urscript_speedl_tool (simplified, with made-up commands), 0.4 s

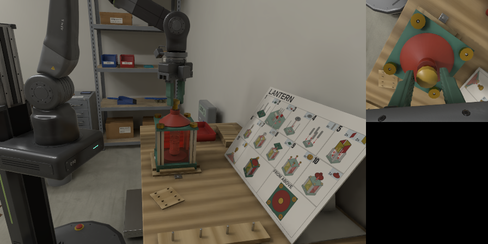R -20 180 734, 0 100 0, 66 0 75, 37. Base. Camera 406, 1 32 95, 100 -3 0

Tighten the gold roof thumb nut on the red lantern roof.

speedl(in_tool([0.000, 0.000, 0.001, 0.00, 0.00, -1.05]), a=5)
rq_move(255)
set_base([0.000, 0.000, 0.000])
